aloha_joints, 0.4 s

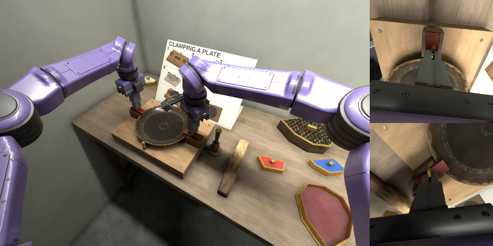R joints 114 13 71 79 86 99 -94, 522 -6 121, 0 0 -100, 83 56 0, 3. L joints 111 25 63 55 83 105 48, 645 226 123, 0 0 -100, 83 -55 0, 3. Torso joints 634. Base. Head 3 46. Camera 130 4 552, 70 3 -72, 5 -100 0
[1.941, 0.431, 1.093, 0.963, 1.443, 1.836, 0.844, 0.03, 1.998, 0.223, 1.239, 1.384, 1.494, 1.733, -1.639, 0.03, 0.634, 0.000, 0.000, 0.000, 0.049, 0.800]

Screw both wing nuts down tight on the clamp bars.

[1.947, 0.421, 1.071, 0.954, 1.468, 1.824, -0.237, 0.00, 1.980, 0.224, 1.258, 1.375, 1.470, 1.750, -0.572, 0.00, 0.634, 0.000, 0.000, 0.000, 0.050, 0.800]
